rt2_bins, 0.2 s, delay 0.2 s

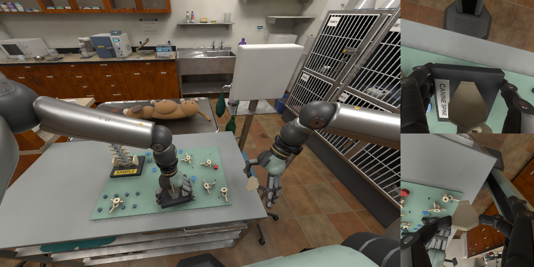R 348 -267 150, -17 40 -90, -95 -30 4, 40, tips 0 -33 130, 23 78 145, 0 25 131, -23 83 143. L 390 42 64, -21 -1 -98, -8 100 0, 114, tips 0 66 146, 23 -65 147, 0 -66 147, -23 -66 147. Base. Camera 137 -18 636, 73 -13 -67, -18 -98 0

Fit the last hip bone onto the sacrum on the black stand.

0 128 128 128 128 128 128 203 128 128 128 128 128 128 128 128 128 128 128 128 126 137 128 128 127 111 54 128 128 128 128 128 128 128 128 128 128 128 128 128 128 128
